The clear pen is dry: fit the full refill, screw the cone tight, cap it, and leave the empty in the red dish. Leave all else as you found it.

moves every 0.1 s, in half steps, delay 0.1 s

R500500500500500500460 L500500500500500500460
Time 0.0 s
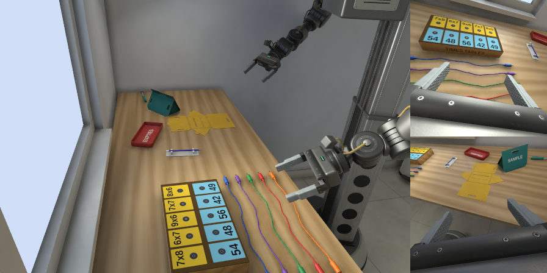C529 R559599585431555453438490578110e648536659 L554615402414551501498495600110e631524379

R502498498498500498460 L496496502502498500460
R502496494494502494460 L492488506506496498460
R503492490487506491460 L485474511514492493460
R505490484479510485460 L475462516521486491473
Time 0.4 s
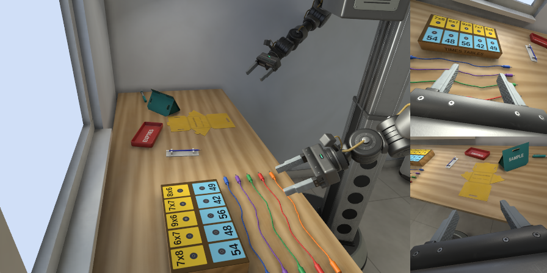C529 R559598583432555451440497580069e648535659 L552612403415553501495490599063e630522377

R507488478475512479471 L469456520527482488500
R505486476473512478500 L469454522529480486500
R507484476473512478500 L467454522529480486500
R507484476473512478500 L467456520529478488500
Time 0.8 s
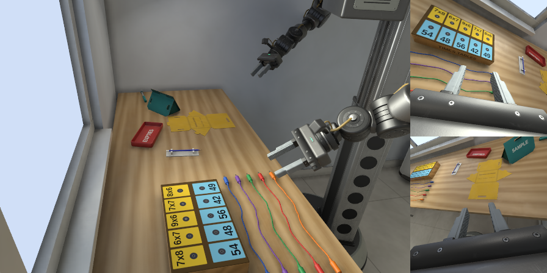C529 R561595578437556446449522583040e647535659 L546602408421561501479471593050e622513372

R507484476472512476500 L469458518527478488500
R506484474474514475500 L469460516527478486500
R506486474474514475500 L469462516527476486500
R504486474474512475500 L469464514525476486500
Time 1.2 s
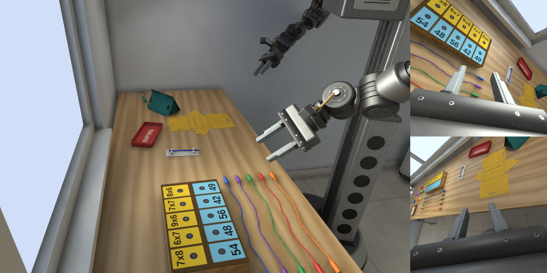C529 R562592573441556442464546581040e645536658 L539594411427568501460456580050e613505368

R504484474474512474500 L471466512525476486500
R507484476476512473500 L471470510525474488500
R506484474476512473500 L471472510525474488500
R504484472476512473500 L473474510525474486500
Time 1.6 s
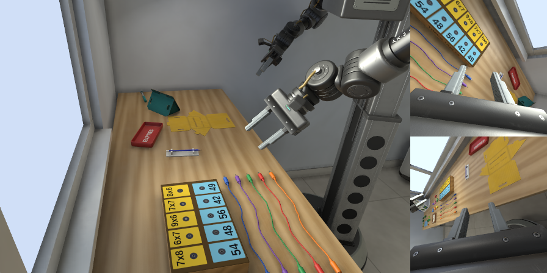C529 R563588567446555436482566573040e642537658 L533587414433574501442447562050e601495366

R504486474476512473500 L472476508523472487500
R506486474478512471500 L474478506523472487500
R506484472478512471500 L474480504523472487500
R504484472478514471500 L474482502521470485500
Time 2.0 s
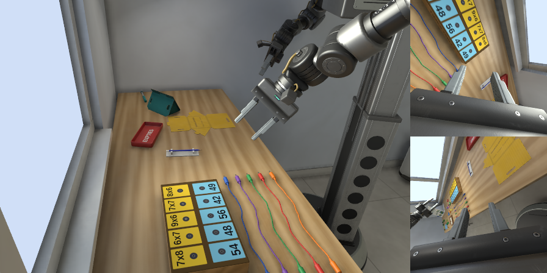C529 R564585561452555432504579561040e638539657 L527582415440580501426445539050e594488366

R504484472478514471500 L476484499519470485500
R506484472478512469500 L478486497519470487500
R504484472480512469500 L480490497519468487500
R502484470480512469500 L478492497519468485500
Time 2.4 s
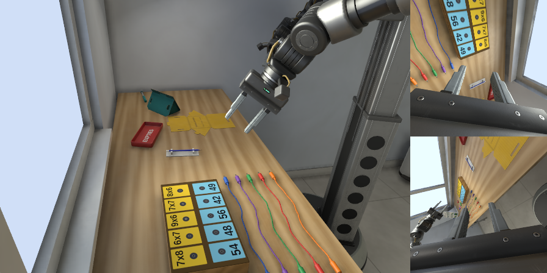C529 R565582555457554428528584547040e634540655 L521579415448586500415449513050e592492367

R502486470482512471500 L478496495517468485500
R504486472482512469500 L480498493517468487500
R504484472482512469500 L482500493515468487500
R504484470482510469500 L481500491515468485500
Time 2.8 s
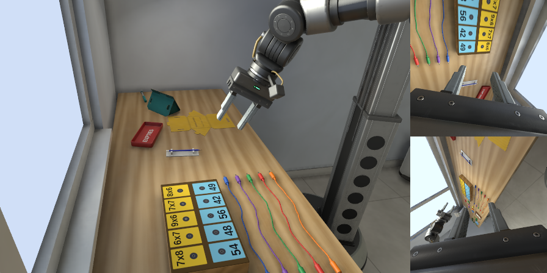C529 R566578549462553424550580532040e629543653 L517578414457590501411458485050e588500370

R504484470482510469500 L479502489513468485500
R502484470484512467500 L479504487513466487500
R502484470484512467500 L481508489511466487500
R504486468484512467500 L481510487511466487500e469514516
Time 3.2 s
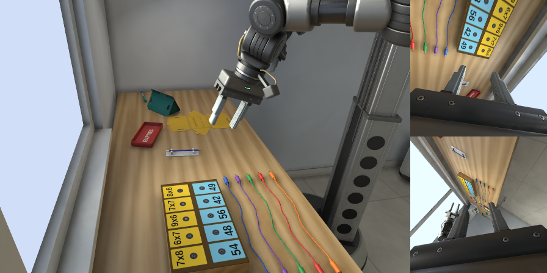C529 R567575542468552421571569517040e623545650 L512579411466594500414469459050e583506373

R504486468486510467500 L481512485511466487500e467498512
R502484468486510467500 L483512481509466487500e467490510
R500484470486510467500 L483514481509466487500e469492510
R502484468488510465500 L483518481509466487500e469494512
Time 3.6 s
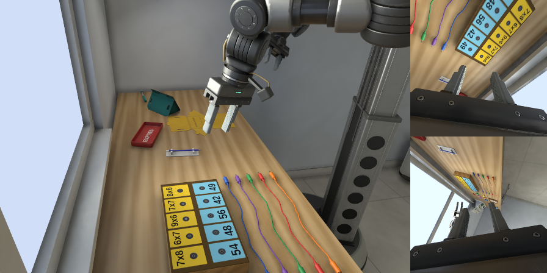C529 R567572535475550417587550504040e616546646 L508582408476597500425481437050e576505376

R502484468488512465500 L485520479507466488500e467494514
R502484468488512465500 L485522477505466488500e467494514
R502486468488510465500 L484524475505464488500e467496516
R502484468490510467500 L484524473505464488500e467500518
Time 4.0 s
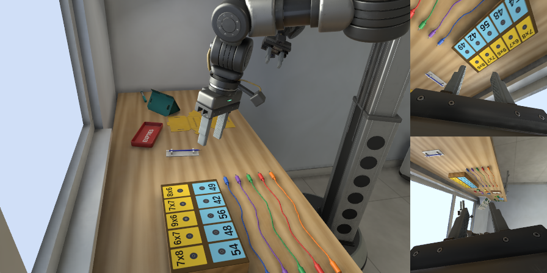C529 R568569528481549415596525493040e609548641 L505587403485599500443492418050e569504379

R502484466490510465500 L484528473503464488500e465504522
R500484466490510465500 L486530471503466488500
R500486468492508466500 L486532471501466488500
R502486468492508466500 L488532471501466488500
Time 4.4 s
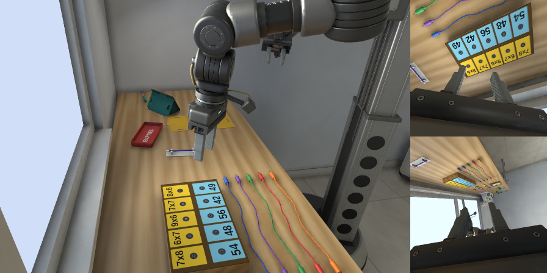C529 R568565521487547413599499485040e602549636 L502593396494600500466498406050e562507384

R500488474492508472500 L491526477499472490500
R501492482495504482500 L495518484500482494500
R502494492497502490500 L500510492500492496500
hold
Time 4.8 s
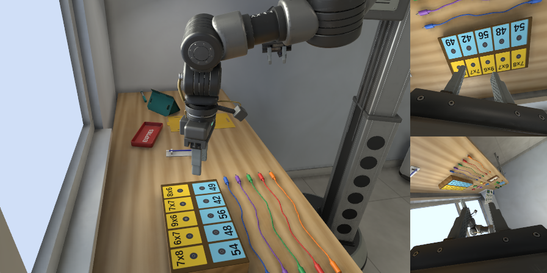C529 R568563516491545411597483481040e599550632 L500598392500600500480500402050e557509389

hold
hold
hold
B500500495
R500500500 B500500481
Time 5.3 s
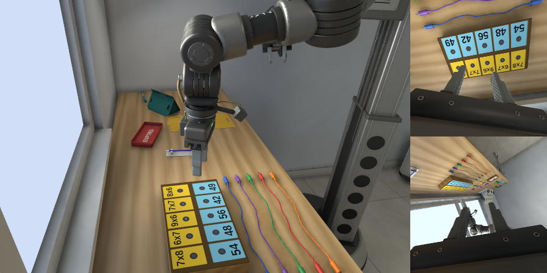C529 R568563516491545411597483481040e599550632 L500598393500600500480500402050e556509390

L498498502 B501500463
L497498506 B501500448
R499500506 B501500439
B501500436
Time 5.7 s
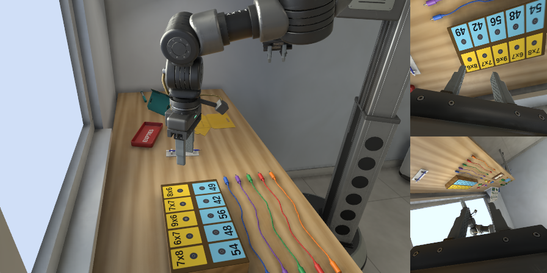C529 R568563525480545413594483470040e616550637 L485598411500600500469501405050e538509403

L500498502 B501500440
B501500448
L501500496 B500500462
B500500481
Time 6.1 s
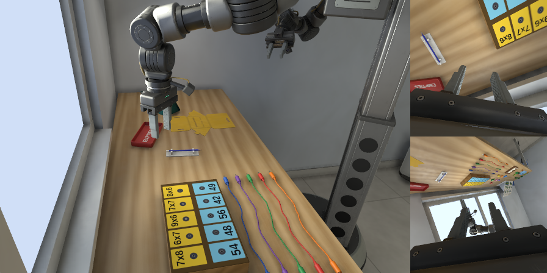C529 R570563538465545418587483454040e634550640 L469598440500600500453500412050e520509421

L502500495 B502500492
B508500489
B515500476
L496502506 B522499463
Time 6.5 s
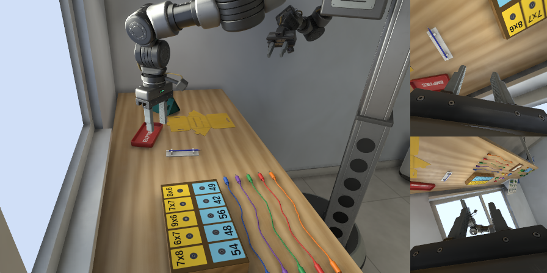C529 R569563541462545419585483450040e637550642 L464597446500600500449500414050e514509428

L494502511 B528499452
B533498444
B538498437
L501498502 B542497429
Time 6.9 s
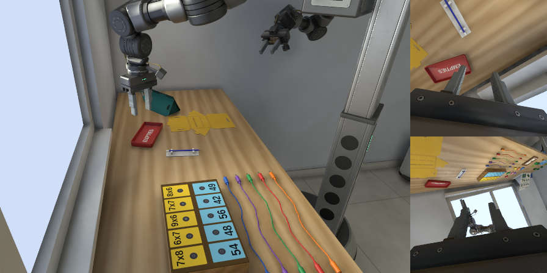C529 R562563560450545426577483438040e645550648 L444598482500600500436500423050e488509458

R501500502 B544497426
B546497423
B545497426
B544497425
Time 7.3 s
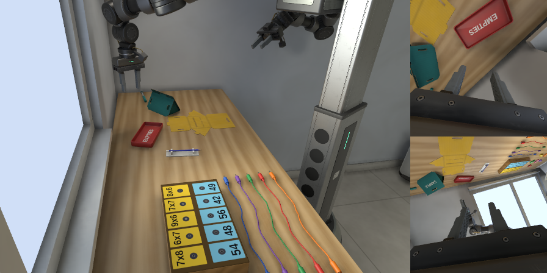C529 R557563587435545439561483422040e659550655 L424598539501600500421500439050e462509506

B542497429
B539497436
B534498444
B529498453
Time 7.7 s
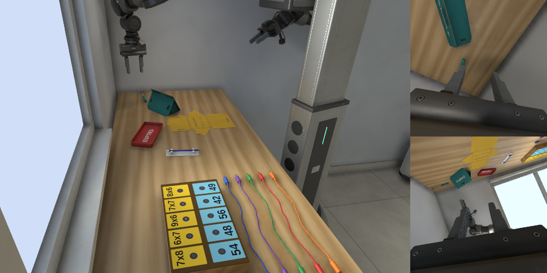C529 R559563613423545454543483411040e671550658 L419598594500600500410500457050e449509551

L502498494 B523499463
L501498494 B515499475
B508499487
R499498493 L498498490502498501500
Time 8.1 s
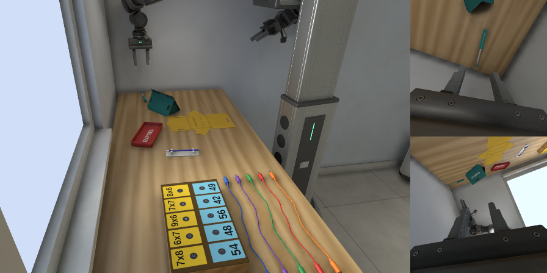C529 R561564626419545462534483408040e676550659 L420598620500600499406500466050e446509570

L499498493
hold
hold
hold
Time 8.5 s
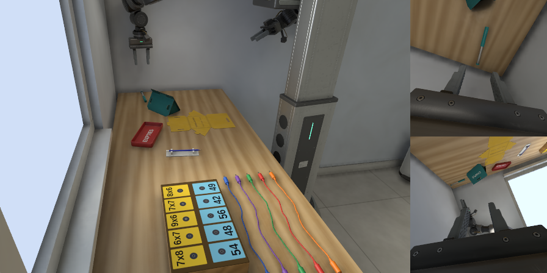C529 R561563625419545462534483407040e676550659 L420598619500600500406500466050e446509570

hold
hold
hold
B500500500
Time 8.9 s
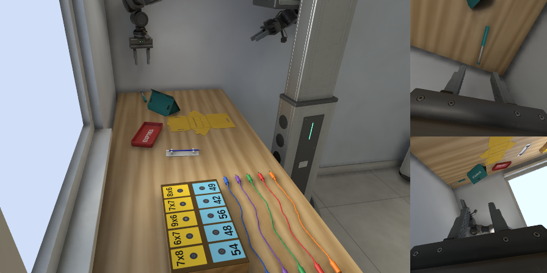C529 R561563626419545462534483407040e676550659 L420598620500600500406500466050e446509570

R500508500e500508500 L500508500e500508500
R502522501e500522500 L502522501e500522500
R500536500e500536500 L502536501e500536500
R500548500e502544496 L500548500e502544501
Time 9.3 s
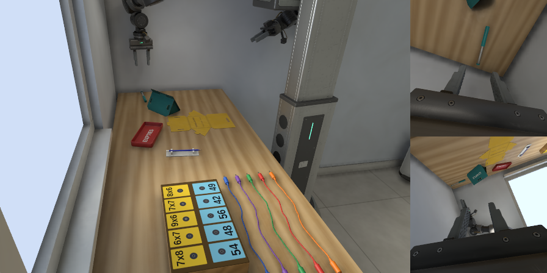C529 R561567626419545462534483407040e676554659 L420601620500600500406500466050e446514570

R500552500e504546493 L498552499e503548504
R500548500e502544496 L500548500e502546501
R500540500e500542500 L500540500e500542500
R500538500e499540502 L500538500e498538499
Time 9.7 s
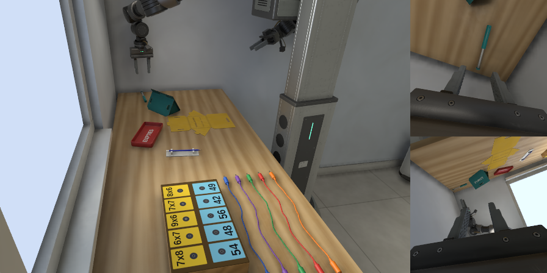C529 R561577626419545462534483407040e677563658 L420612620500600500406500466050e447523570

R500540500e500542500 L501540498e500540500
R500540500e500540500 L500540500e500540500
R500540500e500540500 L500540500e500540500
R502540501e500540500 L500538500e500540500
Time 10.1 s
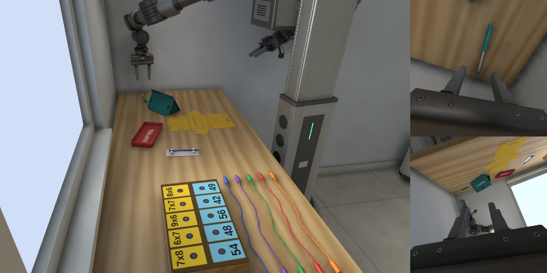C529 R561586626419545462534483407040e676572658 L420621620500600500406500466050e447532570

R502532501e500538504 L502530501e499536497
R501520498e497528510 L500518500e497526496
Re496512507 L500506500
R500498500
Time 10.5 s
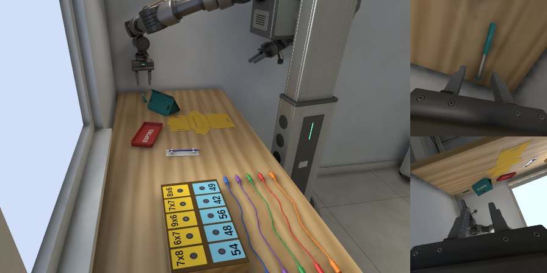C529 R561592626419545462534483407040e676578659 L420626620500600500406500466050e446538570

hold
hold
hold
L497514496500500500478
